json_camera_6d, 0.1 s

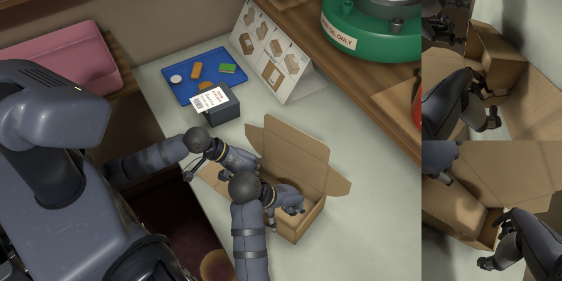R 193 198 1068, 26 79 56, 74 -53 41, 47, tips 16 4 124, 15 89 126, 6 44 74, -10 40 67, -21 40 60. L 123 96 1230, 47 17 86, -72 -50 49, 16, tips 15 -24 107, 18 -66 108, 7 -44 67, -10 -42 60, -22 -40 53. Base. Camera 1064, -10 -62 -78
{"right": {"position": [0.193, 0.198, 1.068], "rotation": [-0.620, -0.308, 0.722, 0.742, -0.531, 0.410], "gripper": 0.047, "thumb": [0.016, 0.004, 0.124], "index": [0.015, 0.089, 0.126], "middle": [0.006, 0.044, 0.074], "ring": [-0.010, 0.040, 0.067], "little": [-0.021, 0.040, 0.060]}, "left": {"position": [0.123, 0.096, 1.230], "rotation": [-0.510, 0.852, 0.116, -0.718, -0.496, 0.489], "gripper": 0.016, "thumb": [0.015, -0.024, 0.107], "index": [0.018, -0.066, 0.108], "middle": [0.007, -0.044, 0.067], "ring": [-0.010, -0.042, 0.060], "little": [-0.022, -0.040, 0.053]}, "base": [0.000, 0.000, 0.000]}

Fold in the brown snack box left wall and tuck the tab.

{"right": {"position": [0.191, 0.186, 1.066], "rotation": [-0.734, -0.293, 0.613, 0.640, -0.600, 0.480], "gripper": 0.047, "thumb": [0.016, 0.004, 0.125], "index": [0.015, 0.089, 0.126], "middle": [0.006, 0.044, 0.075], "ring": [-0.010, 0.041, 0.067], "little": [-0.020, 0.040, 0.060]}, "left": {"position": [0.119, 0.082, 1.217], "rotation": [-0.517, 0.852, 0.083, -0.727, -0.488, 0.483], "gripper": 0.032, "thumb": [0.016, -0.014, 0.108], "index": [0.016, -0.078, 0.108], "middle": [0.007, -0.043, 0.073], "ring": [-0.010, -0.039, 0.064], "little": [-0.021, -0.039, 0.055]}, "base": [0.000, 0.000, 0.000]}
